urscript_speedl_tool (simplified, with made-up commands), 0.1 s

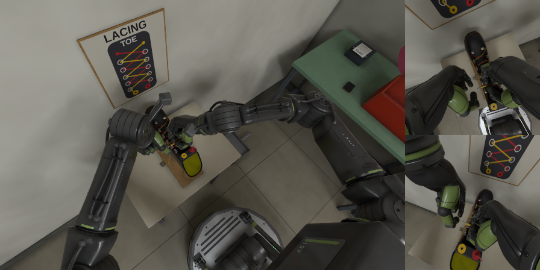R -27 606 246, -29 88 -38, -63 12 76, 0, tips 17 37 106, 19 53 108, 7 44 67, -10 41 60, -22 41 54. L -54 596 219, 55 81 -22, 58 -56 -59, 6, tips 18 -32 106, 18 -62 108, 6 -44 74, -10 -40 66, -22 -39 59. Base. Camera 800, 10 90 42, 99 -11 0

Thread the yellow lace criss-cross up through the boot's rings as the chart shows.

right: speedl(in_tool([-0.019, -0.008, -0.007, 0.22, -0.16, 0.04]), a=5)
right: rq_move(255)
right: set_thumb([0.000, 0.000, 0.000])
right: set_index([0.000, 0.000, 0.000])
right: set_middle([0.000, 0.000, 0.000])
right: set_ring([0.000, 0.000, 0.000])
right: set_little([0.000, 0.000, 0.000])
left: speedl(in_tool([-0.005, 0.006, 0.007, -0.01, 0.74, 0.11]), a=5)
left: rq_move(241)
left: set_thumb([0.000, 0.000, 0.000])
left: set_index([0.000, 0.000, 0.000])
left: set_middle([0.000, 0.000, 0.000])
left: set_ring([0.000, 0.000, 0.000])
left: set_little([0.000, 0.000, 0.000])
set_base([0.000, 0.000, 0.00])
